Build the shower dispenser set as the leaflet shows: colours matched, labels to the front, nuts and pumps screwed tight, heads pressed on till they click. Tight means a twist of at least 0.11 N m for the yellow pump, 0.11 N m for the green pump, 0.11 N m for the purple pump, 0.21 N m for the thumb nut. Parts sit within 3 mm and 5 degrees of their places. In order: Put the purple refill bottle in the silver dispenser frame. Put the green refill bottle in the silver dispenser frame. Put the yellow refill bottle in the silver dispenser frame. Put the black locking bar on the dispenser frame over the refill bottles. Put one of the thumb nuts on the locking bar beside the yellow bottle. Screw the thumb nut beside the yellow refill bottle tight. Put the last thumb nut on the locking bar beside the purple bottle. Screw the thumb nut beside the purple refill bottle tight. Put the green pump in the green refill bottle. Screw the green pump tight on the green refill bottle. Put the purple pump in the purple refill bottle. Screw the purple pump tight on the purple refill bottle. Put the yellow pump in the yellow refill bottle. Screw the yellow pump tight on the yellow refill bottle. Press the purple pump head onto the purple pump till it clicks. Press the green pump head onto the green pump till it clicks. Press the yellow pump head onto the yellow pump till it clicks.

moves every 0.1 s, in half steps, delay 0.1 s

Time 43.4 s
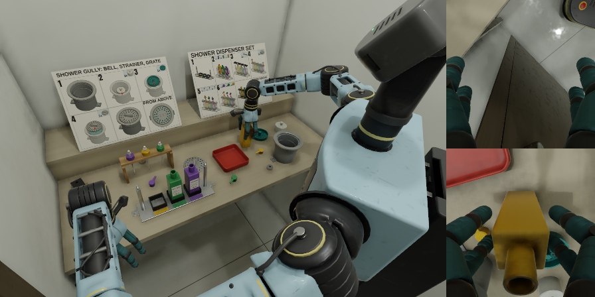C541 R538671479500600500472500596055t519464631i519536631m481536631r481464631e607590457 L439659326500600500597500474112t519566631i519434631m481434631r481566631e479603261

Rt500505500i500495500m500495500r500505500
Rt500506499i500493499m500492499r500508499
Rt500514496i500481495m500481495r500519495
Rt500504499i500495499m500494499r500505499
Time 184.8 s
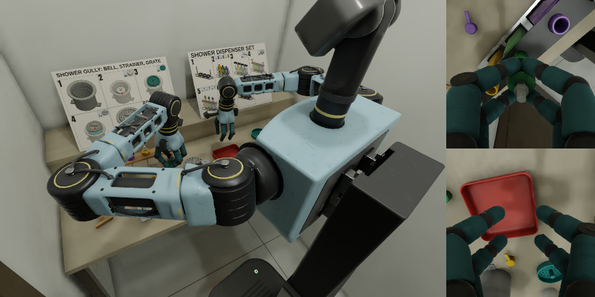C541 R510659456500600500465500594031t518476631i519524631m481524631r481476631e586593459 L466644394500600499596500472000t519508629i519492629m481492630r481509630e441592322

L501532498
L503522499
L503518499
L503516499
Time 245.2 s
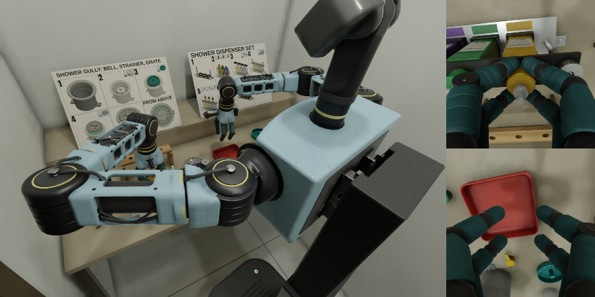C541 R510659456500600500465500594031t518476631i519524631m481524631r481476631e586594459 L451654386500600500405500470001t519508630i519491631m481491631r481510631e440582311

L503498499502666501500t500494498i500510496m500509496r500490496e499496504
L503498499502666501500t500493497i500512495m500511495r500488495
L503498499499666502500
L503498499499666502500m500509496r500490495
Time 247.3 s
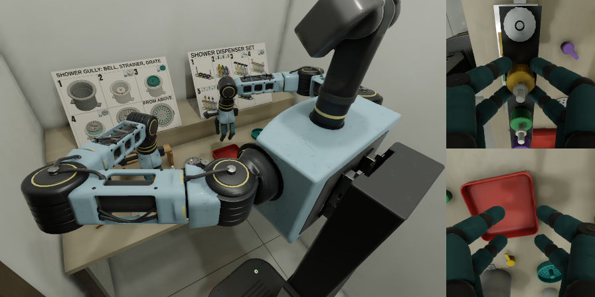C541 R510659456500600500465500594031t518476631i519524631m481524631r481476631e586594459 L451653386500600500444500583018t518517631i519483631m481483631r481517631e440582311

L503500499500340500500e499500504
L503498499500340500500
L503498499500340500500
L503498499500340500500
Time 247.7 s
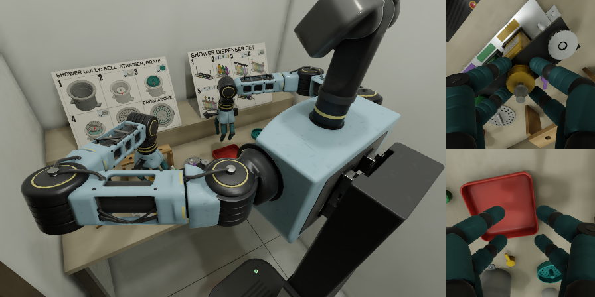C541 R510659456500600500465500594031t518476631i519524631m481524631r481476631e586594459 L451654386500600501401500513018t519517631i519483631m481483631r481517631e440582311

L503500499500340500500e499498504
L501500498500340500500
L501500498500340500500
L502498501500340500500
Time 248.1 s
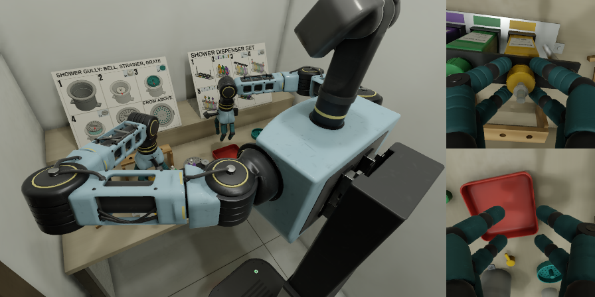C541 R510659456500600500465500594031t518476631i519524631m481524631r481476631e586594459 L451654386499600500425500434018t519517631i519483631m481483631r481517631e440582311

L502498501500340500500
L503498499500340500500e499502502
L503500499500340500500
L503498499502340501500
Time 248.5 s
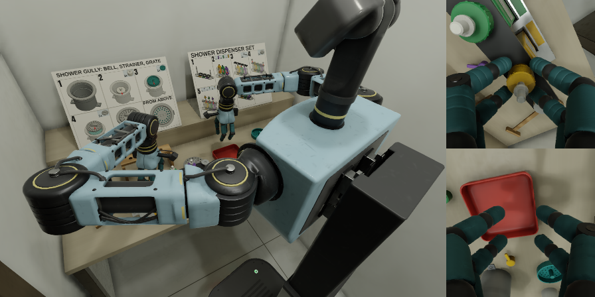C541 R510659456500600500465500594031t518476631i519524631m481524631r481476631e586594459 L451654386500600499501499400018t519517631i519483631m481483631r481517631e440583312

L503498499502340501500
L503498499500340500500e499500502
L503500499500340500500
L503500499500348500500
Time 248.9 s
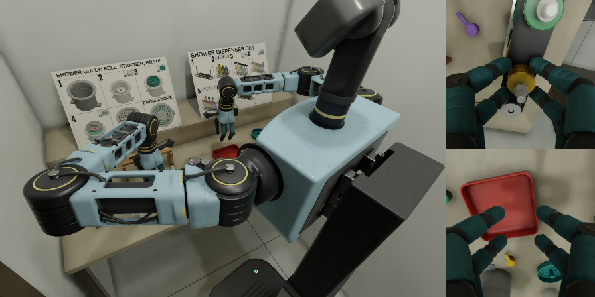C541 R510659456500600500465500594031t518476631i519524631m481524631r481476631e586594459 L451654386500600500576500435018t519517631i519483631m481483631r481517631e440584311

L503498499500388500500
L501498498500434500500
hold
hold
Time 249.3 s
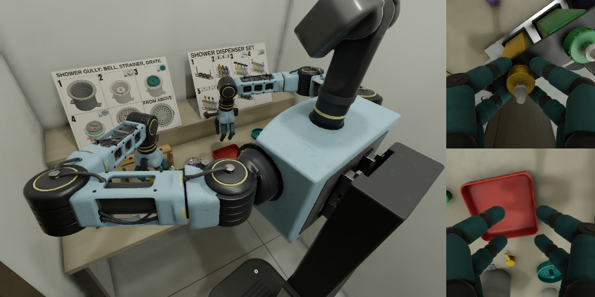C541 R510659456500600500465500594031t518476631i519524631m481524631r481476631e586594459 L451654386500600500600499496018t519517631i519483631m481483631r481517631e440584311

hold
hold
Lt500496500i500504500m500504500r500495500
hold
Lt500496500i500504500m500504500
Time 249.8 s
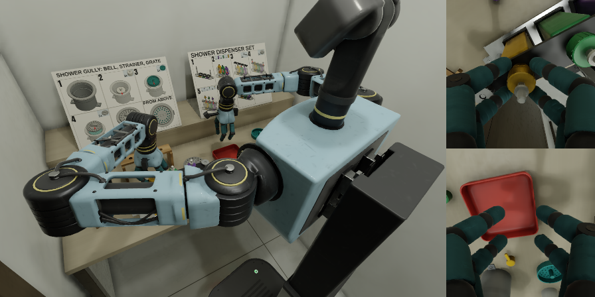C541 R510659456500600500465500594031t518476631i519524631m481524631r481476631e586594459 L450654386501600500600499500016t519516631i519484631m481484631r481516631e440584311

Lt500496500i500504500m500504500r500495500
L503500499500508500500t500499500i500501500m500501500r500499500
L503500499500548500500t500497499i500505498m500506498r500494498
L503500499500596500500t500494498i500510496m500510496r500490496e499492504
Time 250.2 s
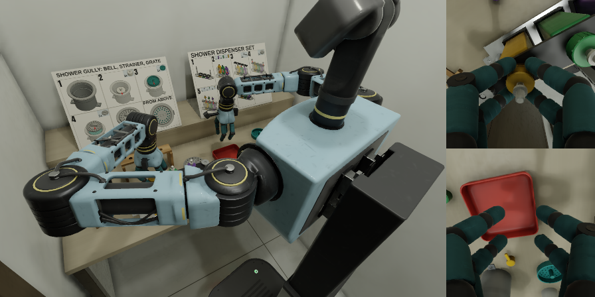C541 R510659456500600500465500594031t518476631i519524631m481524631r481476631e586594459 L450654386501600500600499499008t519512631i519488631m481487631r481511631e440584311

L503500499500636500500t500492497i500512495m500513495r500487495
L503498499502656501500r500489495
L503498499502664501500t500494497i500511496r500489495
L503498499500666500500
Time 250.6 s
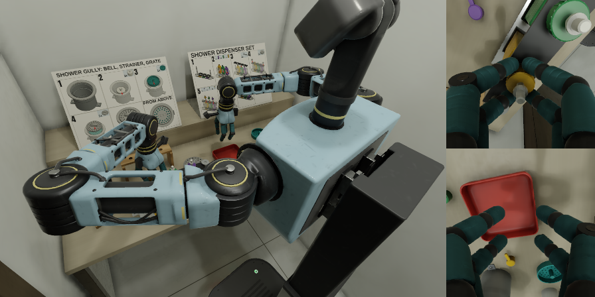C541 R510659456500600500465500594031t518476631i519524631m481524631r481476631e586594459 L451654386500600499583500444002t519509630i519490630m481492629r481508630e440583311

L503498499500666500500e499492508
L503498499500668500500
L502498501500668500500
L503498499500668500500
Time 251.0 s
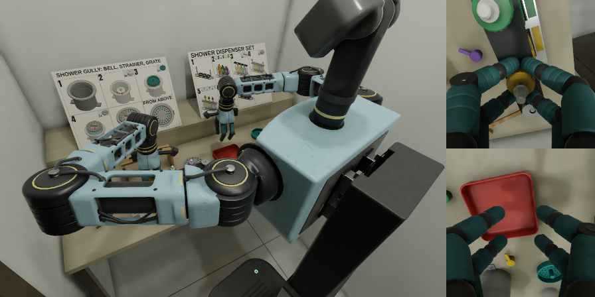C541 R510659456500600500465500594031t518476631i519524631m481524631r481476631e586594459 L451654386500600500509500400001t519508629i519491630m481493629r481508630e440583311

L503498499500666500500
L503498499500666500500e499494504
L503498499500668500500
L503498499500662500500
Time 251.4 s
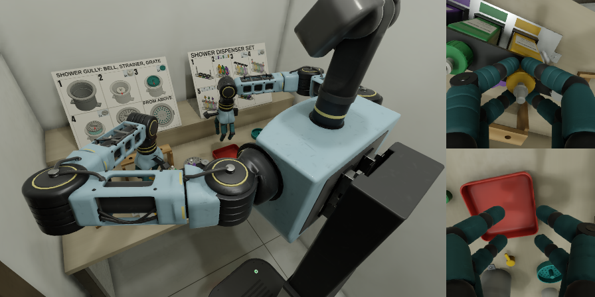C541 R510659456500600500465500594031t518476631i519524631m481524631r481476631e586594459 L451654386500600500437500423001t519508629i519491630m481493629r481508630e440583311

L503498499500638500500
L503498499500608500500
L503498499501584503500
L501498498501572503500
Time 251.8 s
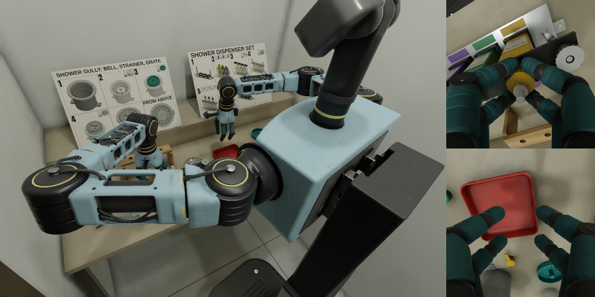C541 R510659456500600500465500594031t518476631i519524631m481524631r481476631e586594459 L451654386501600500400501493001t519508629i519491630m481493629r481508630e440582311

L501498498500568500500
L501498498500566500500e499494504
L503498499500566500500
L503498499500564500500
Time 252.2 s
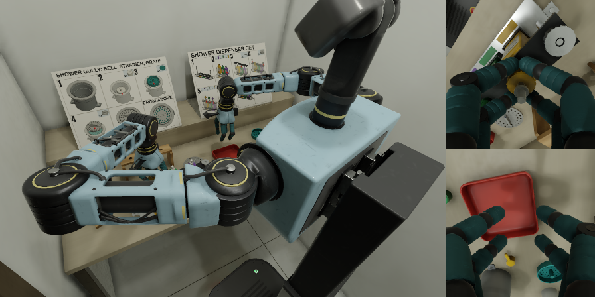C541 R510659456500600500465500594031t518476631i519524631m481524631r481476631e586594459 L451654386500600500406500533000t520506628i519491630m481496628r481507630e440582311

L503496499500552500500
L503496499500540500500
L503496499500530500500
L503498499500494500500
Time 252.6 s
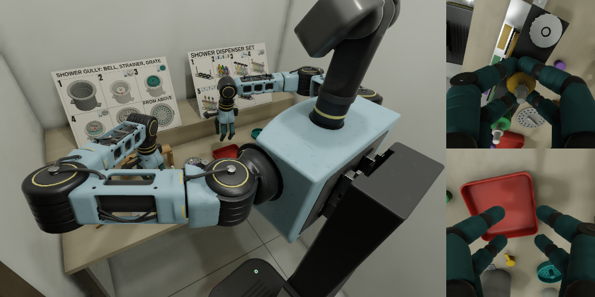C541 R510659456500600500465500594031t518476631i519524631m481524631r481476631e586594459 L451654386501600500422500562000t520504628i519491630m481497628r481508630e440582312

hold
hold
hold
hold
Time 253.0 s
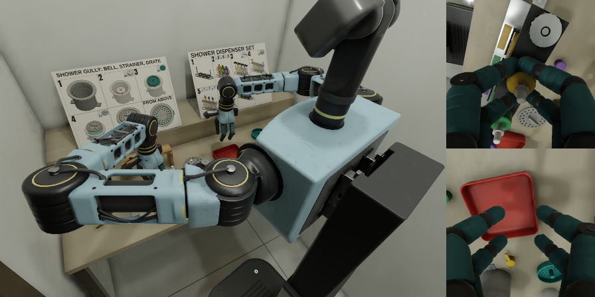C541 R510659456500600500465500594031t518476631i519524631m481524631r481476631e586594459 L451654386501600500420501560000t520505628i519491630m481497628r481509630e440582312

Lt499498500
L503494499501500503500t499505501i500502498m500496500r500498498
L503484499501496503500t499516503i500489501m500484503r500511501
L500470500499488502500t499521503i500482501m500477503r500518501
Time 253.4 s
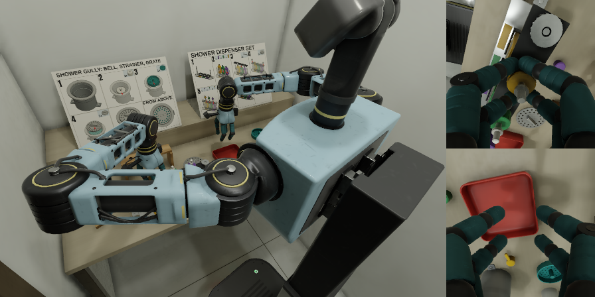C541 R510659456500600500465500594031t518476631i519524631m481524631r481476631e586594459 L451654386500600500420500559000t521506628i519491630m481495628r481509630e440582312

L498448506500466500500t499521502i500481501m500477503r500519501
L494434510500440500500t499511500i500488500m500486501r500512500
L491434518500406500500t499504500i500495500m500494500r500505500e499476513
L487442521500380500500t499500500m500499500
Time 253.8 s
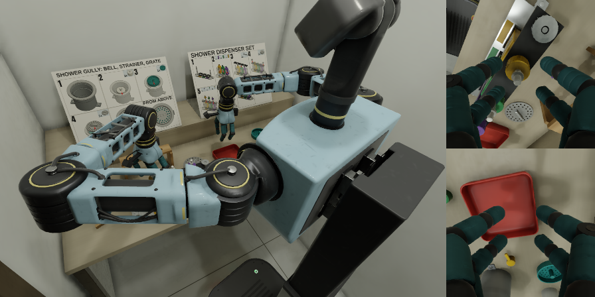C541 R510659456500600500465500594031t518476631i519524631m481524631r481476631e586594459 L450647387500600500409500542039t519528631i519473631m481473631r481527631e440580311

L486460525500360500500
L483476526500352500500t500499500
L483488526500348500500e499492530
L483494526500346500500
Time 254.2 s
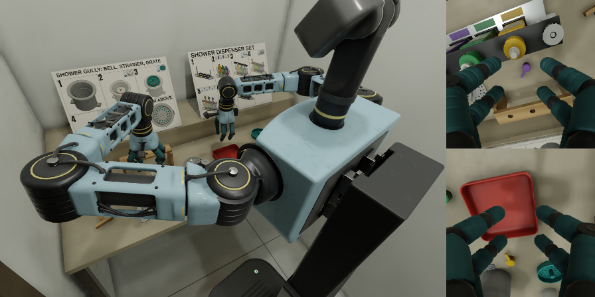C541 R510659456500600500465500594031t518476631i519524631m481524631r481476631e586594459 L448641390500600500402500482039t518528631i519472631m481473631r481527631e440578314

L483498526500346500500
L483498526500346500500
L483502526500346500500e500500532
L483504526500346500500e501498530
